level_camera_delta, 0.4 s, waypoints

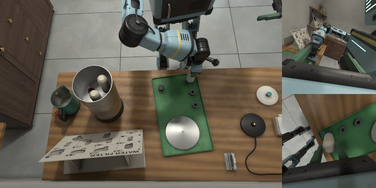R 209 1018 520, 0 100 0, -11 0 -99, 41. L 408 679 627, -99 9 -11, -12 -12 99, 110. Base. Camera 1148, -6 93 36, 100 6 0

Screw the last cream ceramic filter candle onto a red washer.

R485452491493492502490 L500500500
